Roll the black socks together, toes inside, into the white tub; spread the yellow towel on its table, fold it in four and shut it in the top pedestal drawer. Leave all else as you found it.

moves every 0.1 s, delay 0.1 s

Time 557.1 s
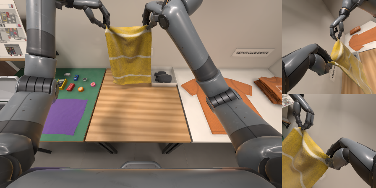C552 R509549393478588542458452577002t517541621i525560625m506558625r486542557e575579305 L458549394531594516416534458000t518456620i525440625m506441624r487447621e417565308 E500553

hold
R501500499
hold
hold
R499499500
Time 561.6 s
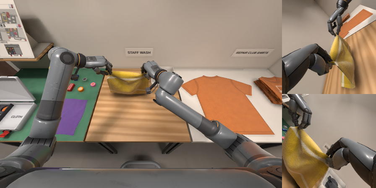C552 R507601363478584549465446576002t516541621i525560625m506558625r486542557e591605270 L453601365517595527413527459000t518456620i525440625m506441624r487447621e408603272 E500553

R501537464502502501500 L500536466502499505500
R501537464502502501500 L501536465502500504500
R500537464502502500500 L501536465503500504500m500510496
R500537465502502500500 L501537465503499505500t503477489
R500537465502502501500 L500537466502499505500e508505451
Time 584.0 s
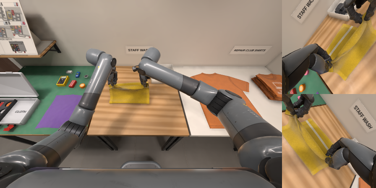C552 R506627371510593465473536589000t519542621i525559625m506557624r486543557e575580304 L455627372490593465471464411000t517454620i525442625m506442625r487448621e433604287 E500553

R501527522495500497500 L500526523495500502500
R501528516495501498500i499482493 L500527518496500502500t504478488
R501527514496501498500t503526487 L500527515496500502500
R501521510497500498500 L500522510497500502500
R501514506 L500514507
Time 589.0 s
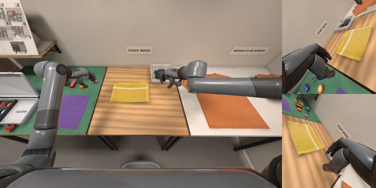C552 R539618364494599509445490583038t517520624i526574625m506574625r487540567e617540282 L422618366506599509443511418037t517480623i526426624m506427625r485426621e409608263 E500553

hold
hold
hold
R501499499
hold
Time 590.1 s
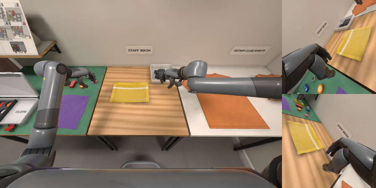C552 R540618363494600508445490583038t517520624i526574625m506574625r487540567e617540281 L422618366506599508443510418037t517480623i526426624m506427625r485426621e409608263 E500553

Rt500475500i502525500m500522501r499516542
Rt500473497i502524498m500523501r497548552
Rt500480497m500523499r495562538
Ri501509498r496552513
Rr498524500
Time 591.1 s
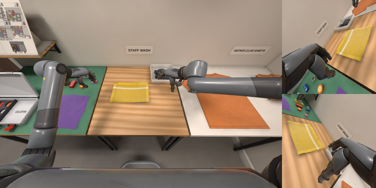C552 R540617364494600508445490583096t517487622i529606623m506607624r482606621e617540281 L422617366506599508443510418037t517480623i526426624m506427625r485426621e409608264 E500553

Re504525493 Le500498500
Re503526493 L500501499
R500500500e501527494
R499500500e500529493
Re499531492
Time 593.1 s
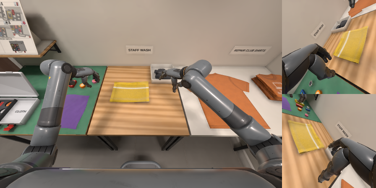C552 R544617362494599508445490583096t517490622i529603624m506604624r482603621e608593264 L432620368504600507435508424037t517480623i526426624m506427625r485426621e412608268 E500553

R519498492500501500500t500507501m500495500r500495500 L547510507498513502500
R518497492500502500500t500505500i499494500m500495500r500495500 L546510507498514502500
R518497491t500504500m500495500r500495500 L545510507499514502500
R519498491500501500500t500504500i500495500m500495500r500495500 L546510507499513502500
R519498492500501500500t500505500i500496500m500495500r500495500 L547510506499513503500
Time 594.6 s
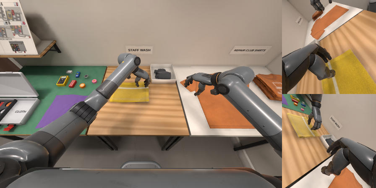C552 R574613348495599509452490587053t517511624i526579625m506582624r484582621e619585241 L505636378492600499401491488037t517480623i526426624m506426625r485426621e443591301 E500553

Rt500504500 L507501501
R499499500t500502500i500498500m500499500
Rt500509499i500494499m500498499r500499500
Rt500502500i500499500m500499500
Ri500502500
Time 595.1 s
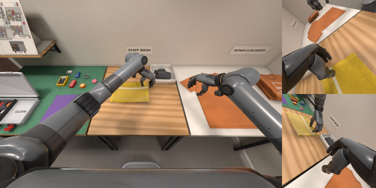C552 R576613347495599509452490587044t517516624i526575624m506577624r485578621e620584239 L511638379491600499401491494037t517480623i526426624m506426625r485426621e447586305 E500553

L500500500
R500501501 L500500501
hold
L500500500
hold
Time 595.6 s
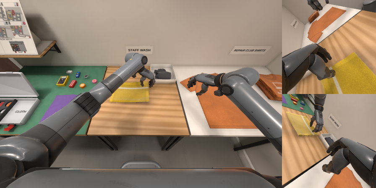C552 R576613348495599509452490587043t517517624i526577624m506577624r485577621e619584240 L511638379491600499401491494037t517480623i526426624m506426625r485426621e447586305 E500553

hold
L500512500
L500524500
L500527500
L500523500
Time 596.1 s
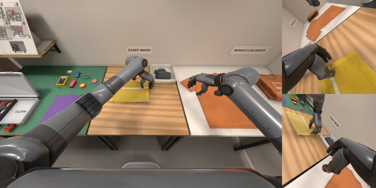C552 R576613348495599509452490587043t517517624i526577624m506577624r485577621e619584240 L511646379491600499401491494037t517480623i526426624m506426625r485426621e449587304 E500553

L500519499
L500514500t500498500i500502500m500502500r500503500
L499508500t500496500i500501500r500506500
Lt501488498i500506499m500504499
L497502500t502475494i499513498m500507498r500504500
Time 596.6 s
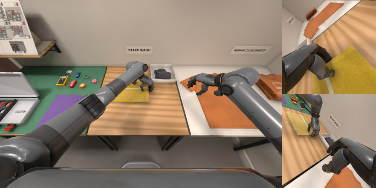C552 R576613348495599509452490587043t517517624i526577624m506577624r485577621e619584240 L511652379491600499401491494034t517479624i526427624m506428625r485430621e452587304 E500553

L497501500t503467488i499518495m500510497r500503500
L497501500t503473490i499515496m500509498r500504500
Li499512496m500509498r500505500
L498500499t502484493
Lt502483492i499513496m500510497r500504500
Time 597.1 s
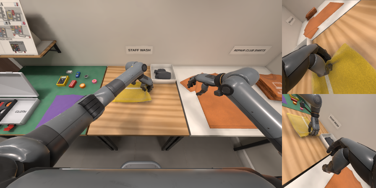C552 R576613348495599509452490587043t517517624i526577624m506577624r485577621e619584240 L510652379491600499401491494006t518459619i525438623m506435624r486436621e451587304 E500553

L498501500t502482492i499514496m500510497r500504500
L497501500t503481492
L497501500i499515495m500510497r500503500
L497501500t503480491i499516494m500511496r500503500
L497501500t502479490
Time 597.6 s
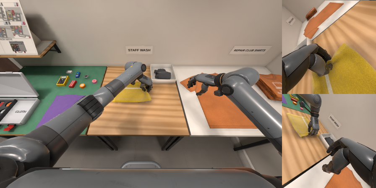C552 R576613348495599509452490587043t517517624i526577624m506577624r485577621e619584240 L509652379491600499401491494004t518458620i525438624m506437624r486440621e450588304 E500553

L497501500m500511496r500502500
Li499517494
hold
Lr500501500
Lt503478490m500511496
L497499500i499517494r500502500
L490487500500500498500m500512495
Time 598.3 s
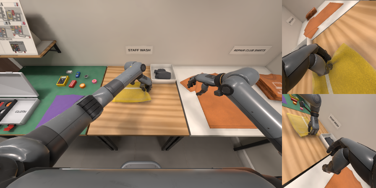C552 R576613348495599509452490587043t517517624i526577624m506577624r485577621e619584240 L509652379491600499401491494003t518458620i525439624m506438625r487443621e449588304 E500553

L482472500500500495500t502477489i498519493
R499499499 L473462499501500492500m500511495r500502500
L466460499501500490500
L458465499500500489500
L453472499500500488500
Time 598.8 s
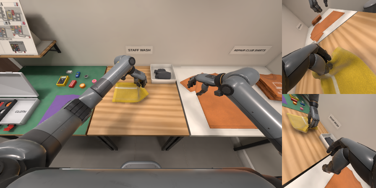C552 R576613348495599509452490587043t517517624i526577624m506577624r485577621e619584240 L496635379504600501400504494002t518457621i525438625m506439625r487445621e432592300 E500553

L449486500500500486500
L446500500500500484500i498520492m500512495
L448514499501500483500
L454522499501500484500
L464525499500500487500
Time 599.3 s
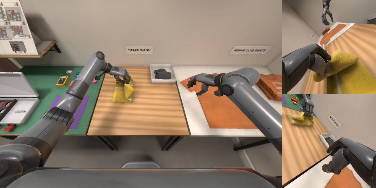C552 R576613347495599509452490587043t517517624i526577624m506577624r485577621e619584240 L472632379528596502404529494002t518457620i525438625m506439625r487445621e420594293 E500553

L474525499500500490500t503478489i498521492
L481524500501500492500
L485523500500501493500t502480491i498519493m500511495
L491515500500500496500t501487495i499515495m500509496r500501500
L497505500t501489496i499514495
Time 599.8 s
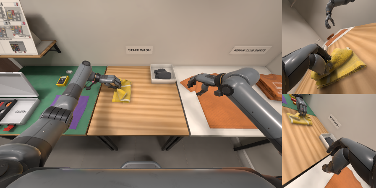C552 R576613347495599509452490587043t517517624i526577624m506577624r485577621e619584239 L457646379548588502412548495002t518456620i525438625m506439626r487445621e422591296 E500553

L499501499500500500500t500494498i499511496m500506497r500499500
Lt499504501i500505498m500502498r500495500
Lt498510502i500500499m500499499r499492499
Lt498510502i500499500
Lt499508502m500498500
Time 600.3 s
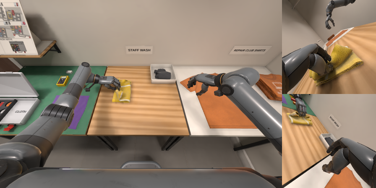C552 R576613347495599509452490587043t517517624i526577624m506577624r485577621e619584240 L457646379548588503413548495009t517465623i525439624m506439625r486440621e422591296 E500553

Lt500507501i500497501m500497500r500497500
Lt500504500i500496500m500496500r500496500
hold
hold
Lt500501500i500498500m500498500r500498500
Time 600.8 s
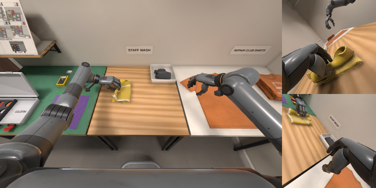C552 R576613347495599509452490587043t517517624i526577624m506577624r485577621e619584240 L457647379548588503412548495021t517472624i525435625m506435625r486435621e422591296 E500553

Lt500503500i500497500m500497500r500496500
Li500497500m500497500
hold
L499499500
L491495500
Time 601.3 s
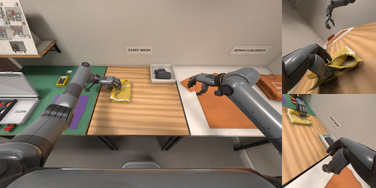C552 R576613347495599509452490587043t517517624i526577624m506577624r485577621e619584240 L457647378548588503412548495027t517475624i525431625m506431625r485431621e422591296 E500553

L484490499500500501500t500502500i500498500m500498500r500498500
L486482498500500504500
L493475496499500507500
L500467495499499510500t500504500i500496500m500496500r500496500e480505483
L504464493499497512500t500502500i500498500m500498500r500498500
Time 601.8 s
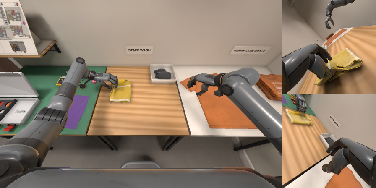C552 R576613347495599509452490587043t517517624i526577624m506577624r485577621e619584239 L451637377541591502409541494031t516477624i526429625m506429625r485429621e416592293 E500553

L497468490498492511500t500505500i500496500m500496500r500496500
L486475488498488508500t500502500i500498500m500498500r500499500
L477481488498486505500t500503500i500497500m500497500r500498500
L473485488499485504500
L473487488499484504500r500498500
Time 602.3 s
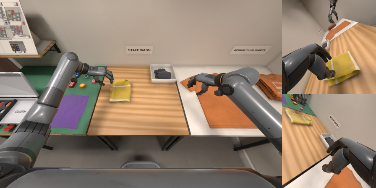C552 R576613347495599509452490587043t517517624i526577624m506577624r485577621e619584240 L443622371523597506407524472041t516482624i526424625m506424625r485425621e402595278 E500553

L474488488498484503500t500502500i500499500m500499500
L474487489498484503500
L473488489498485504500i500499500
L474488489499485504500
L478490490499487503500
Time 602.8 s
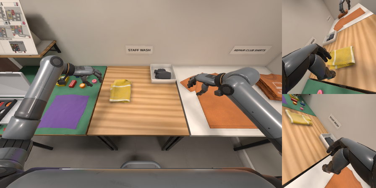C552 R576613347495599509452490587043t517517624i526577624m506577624r485577621e619584240 L428616365514599509418517445043t516483624i526423625m506423625r485423621e393594265 E500553

L487493494499492502500
hold
L500501500500500500500
hold
R497501501500499500500t500499500m500501500
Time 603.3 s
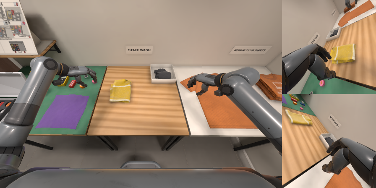C552 R576613347495599509452490587043t517517624i526577624m506577624r485577621e619584239 L424614364512599509422515439044t516483624i526423625m506423625r485423621e391594262 E500553

R480504506500494500500 L500499497500498500500
R462508512500489500500r500501500 L501499494499496500500
R454510515500487500500t500499500 L501500493499495500500
R452511515501486501500i500501500 L500500493499494501500
R451511514501486501500e482514533 L501499493500494501500
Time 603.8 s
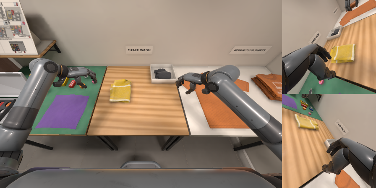C552 R560617353494599508439490578044t517516624i526577624m506578624r485578621e617586250 L425614361511599509426514434044t516483624i526423625m506423625r485423621e391594259 E500553

R451511514501486501500t500499500m500501500 L501499492500494500500
R451511515501486501500 L502499492500494500500
R451511515501486501500t500499500i500501500r500501500 L501500492499494500500
R451511515500486501500 L501500493499495501500
R451511515500486501500t500499500m500501500 L501499493499495501500
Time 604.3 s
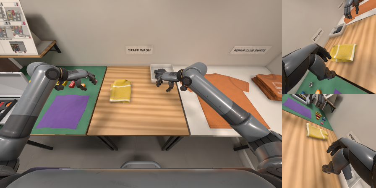C552 R533623361490599507420488559046t517516624i526578624m506578624r485578621e606592269 L425614357509599509434513426044t516483624i526423625m506423625r485423621e391596253 E500553

R452510515501486501500 L501499492499494500500
R452510515501486501500t500499500i500501500 L501499492500494500500
R451510515501486501500 L502499492500494501500
R451511515501486501500t500499500r500501500 L502499492499494501500
R452511515501486501500 L501500493499495500500
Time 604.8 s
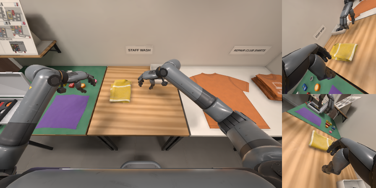C552 R503630370488599504406487532048t517515624i526579624m506579624r485579621e584593291 L426613352506599509444511418044t516483624i526423625m506423625r485423621e391597247 E500553

R452511515501486501500t500499500m500501500 L501500493499495500500
R452513514501487501500 L501499492500494501500
R455516513501488501500 L501499492500495501500
R469522509501491501500 L501500495499497500500
R484528505501495501500 L501500498499498500500
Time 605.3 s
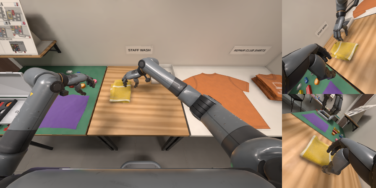C552 R480639378486599501401486509049t517514624i527579624m506580624r484580621e559586304 L427613349505599509451510413044t516483624i526423625m506423625r485423621e391598243 E500553

R495528503 L501500499500499500500
R500524501
R501520500
R500516500
R500508500
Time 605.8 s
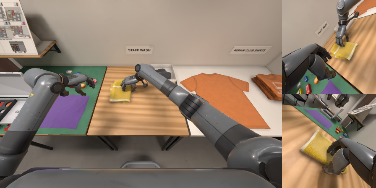C552 R478651378485599502401485508049t517514624i526579624m506580624r484580621e551587304 L426613349505599509452510413044t516483624i526423625m506423625r485423621e391598243 E500553

R501503500
hold
Rt500502500i500498500m500498500r500498500
R500502500499500499500t500504500m500499500r501494500
Rt501511499i500495500m500498500
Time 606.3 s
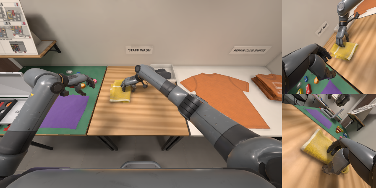C552 R478651378484599502402484508047t517515624i526578624m506579624r485578621e550587304 L426613349505599509452510413044t516483624i526423625m506423625r485423621e391598243 E500553

Rt500502500i500499500m500500501r500498500
Rt500507499i500495500m500497500r500497500
Rt499498500i500498500m500499500r500499500
Rt500502500r500497500
R501503500t501509499i500494500m500497500r500497500
Rt501516497i499491499m500495500
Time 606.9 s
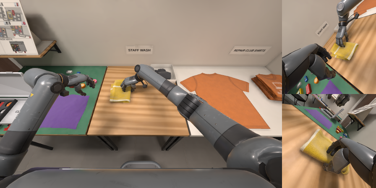C552 R478651378484599502402484508039t517521623i526576625m506577624r485574621e550586304 L427613349505599509452510413044t516483624i526423625m506423625r485423621e391598243 E500553

Rt502524493i499485497m500492499r500497500
Rt502521493i499485496m500491498r500496500
R501503500t502517494i499485496m500491498r500495500
Rt501509498i499490498r500495500
Rt502512495i499487497m500493499
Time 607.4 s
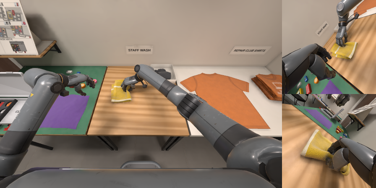C552 R477651379484599502402484508010t518542618i525567623m506570623r485569621e550586304 L427613349505599509452510413044t516483624i526423625m506423625r485423621e391598243 E500553

Rt502512495m500493499r500497500
R501503500t502516493i499485495m500491498r500497500
Rt502517493i499484495r500497500
R501504500t502518492i499483495m500491498r500497500
Rr500497500
Ri499482495
R500504500t502519491m500491497r500497500
Rm500490497
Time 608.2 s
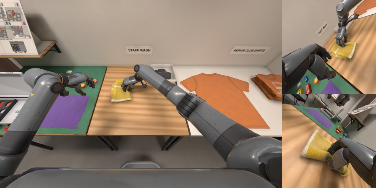C552 R477651379484599502402484508007t518542619i525565624m506566624r486564621e549586304 L426613349505599509452510413044t516483624i526423625m506423625r485423621e391598243 E500553

Rt503520491i499482494r500497499
hold
Ri498481494r500497499
Rt503521490i498481493
Rm500490497
Rt503522490r500497500
hold
hold
Ri498481493m500490496
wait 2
R495490499499500498500
R490474499
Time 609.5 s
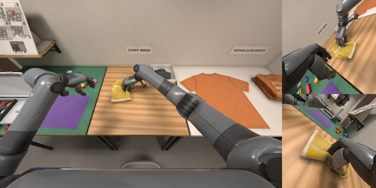C552 R476651379485599502401485508006t518542620i525564625m506565625r486560622e549586304 L426613349505599509452510413044t516483624i526423625m506423625r485423621e391598243 E500553

R487462499500500498500i498480493m500490496 L500500501
R489457498500500497500t503522489
R498455496500501497500
R510455493t503523489m500490496r500498499 L500500500
R526461490500501499500e537499500
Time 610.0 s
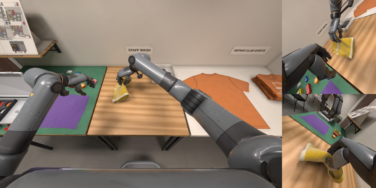C552 R474627377490599502401490509006t518542621i525564625m506564624r486559621e557583306 L427613349505599509452510413044t516483624i526423625m506423625r485423621e392598243 E500553

R537466488
R543470486499501500500i498479492
R543471486499502501500m500489496
R543471486
R543471486499501500500r500498500
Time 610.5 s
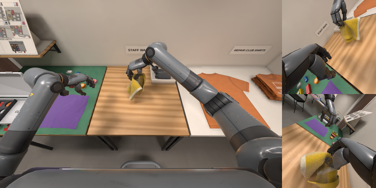C552 R493611370490599502401490512006t518542621i525564625m506564625r486559621e575583303 L426613349505599509452510413044t516483624i526423625m506423625r485423621e391598243 E500553

R544472486499501500500t503524488
R544472486499501500500
R544471486499501500500
R543471486499502500500
R543471486
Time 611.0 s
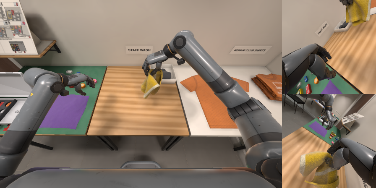C552 R517595362490599502402490514006t518542621i525564625m506564625r486558621e593581295 L426613349505599509452510413044t516483624i526423625m506423625r485423621e391598243 E500553

R543471487499501500500
R542472487500501500500
R538475488500501500500
R524484493
hold
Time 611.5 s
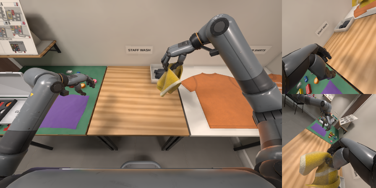C552 R538581355490599503402490517006t518542621i525564625m506564625r486558621e607575285 L426613349505599509452510413044t516483624i526423625m506423625r485423621e391598243 E500553

hold
R499500501
hold
hold
hold
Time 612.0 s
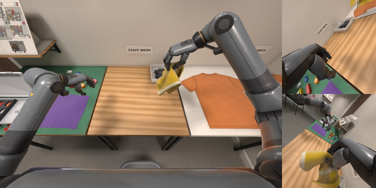C552 R539580355490600502402490517006t518542621i525564625m506564625r486558621e607575285 L426613349505599509452510413044t516483624i526423625m506423625r485423621e391598243 E500553

hold
R500500500
hold
hold
R500499499
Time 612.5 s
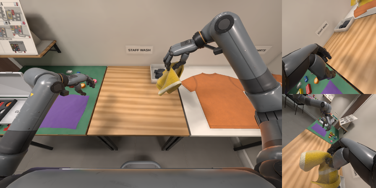C552 R539580355490600502402490517006t518542621i525564625m506564625r486558621e607575285 L426613349505599509452510413044t516483624i526423625m506423625r485423621e391598243 E500553

hold
hold
hold
hold
hold
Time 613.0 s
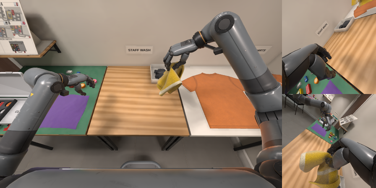C552 R539580355490600502402490517006t518542621i525564625m506564625r486558621e607575285 L426613349505599509452510413044t516483624i526423625m506423625r485423621e391598243 E500553

hold
hold
B500500501
B500500503
B500500508
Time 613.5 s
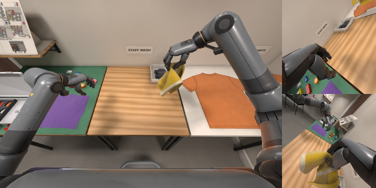C552 R539580355490600502402490517006t518542621i525564625m506564625r486558621e607575285 L426613349505599509452510413044t516483624i526423625m506423625r485423621e391598243 E500553

B500500513
B500500518
B500500521
L499500499 B500500525
B500500528
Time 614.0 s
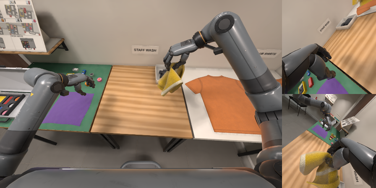C552 R539580355490600502402490517006t518542621i525564625m506564625r486558621e608575284 L426613349505599509452510413044t516483624i526423625m506423625r485423621e391598244 E500553

B500500532
R499500500 B500500536
B500500540
L499500500 B500500544
B500500547
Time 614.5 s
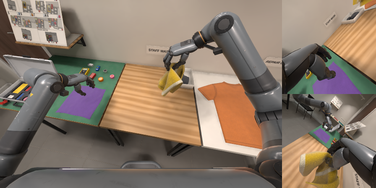C552 R539580355490600502402490517005t519542621i525564625m506563625r486558621e607575285 L426613349505599509452510413044t516483624i526423625m506423625r485423621e391598243 E500553

B500500550
B500500554
B500500557
R499499500 B500500561
L499500499 B500500563
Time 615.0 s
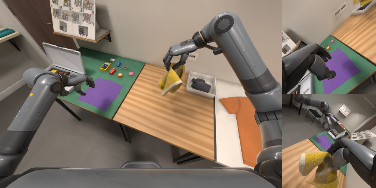C552 R539580355490600502402490517005t519542621i525565625m506563625r486558621e609575283 L426613349505599509452510413044t516483624i526423625m506423625r485423621e392598245 E500553

B500500566
B500500569
B500500572
B500500574
B500500576
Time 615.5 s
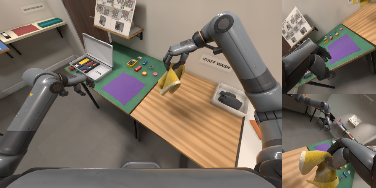C552 R538580355490600502402490517005t520542621i525565625m506563625r486557621e607575285 L426613348505599509452510413044t516483624i526423625m506423625r485423621e391598243 E500553

B500500579
B500500581
B500500582
B500500583
B500500585
